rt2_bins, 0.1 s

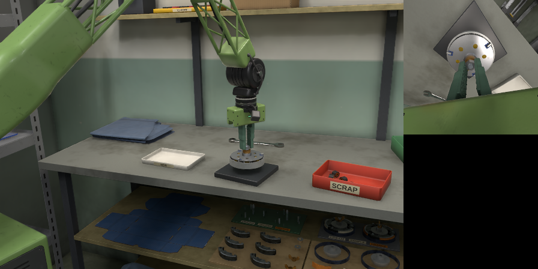R 893 -105 84, 0 0 -100, -91 42 0, 17. Base. Camera -145 -722 511, 76 58 -30, 60 -80 -4

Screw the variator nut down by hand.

0 128 128 128 128 128 98 255 128 128 128
